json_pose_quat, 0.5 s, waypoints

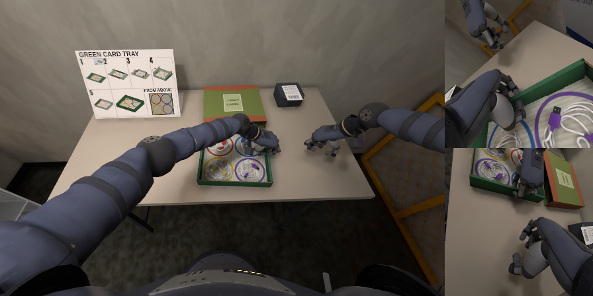R 513 -370 884, -13 -20 -97, 53 81 -24, 18, tips 17 24 107, 17 70 108, 6 44 74, -10 40 66, -21 39 60. L 545 -189 822, 0 -13 -99, -5 99 -13, 0, tips 17 -34 106, 19 -55 108, 7 -45 63, -11 -43 56, -22 -42 51. Base. Head 0 54. Camera 123 0 1461, 58 0 -81, 0 -100 0
{"right": {"position": [0.513, -0.370, 0.884], "rotation": [0.034, -0.284, -0.951, 0.117], "gripper": 0.018, "thumb": [0.017, 0.024, 0.107], "index": [0.017, 0.070, 0.108], "middle": [0.006, 0.044, 0.074], "ring": [-0.010, 0.040, 0.066], "little": [-0.021, 0.039, 0.060]}, "left": {"position": [0.545, -0.189, 0.822], "rotation": [0.001, 0.026, -0.997, 0.067], "gripper": 0.000, "thumb": [0.017, -0.034, 0.106], "index": [0.019, -0.055, 0.108], "middle": [0.007, -0.045, 0.063], "ring": [-0.011, -0.043, 0.056], "little": [-0.022, -0.042, 0.051]}, "base": [0.000, 0.000, 0.000], "head": [0.000, 0.948]}

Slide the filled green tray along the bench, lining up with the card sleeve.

{"right": {"ring": [-0.010, 0.040, 0.065]}, "left": {"position": [0.546, -0.201, 0.820], "rotation": [-0.001, 0.027, -0.997, 0.067], "thumb": [0.018, -0.039, 0.104], "index": [0.020, -0.050, 0.106], "middle": [0.007, -0.044, 0.064], "ring": [-0.011, -0.043, 0.055]}, "base": [0.000, 0.000, 0.001]}
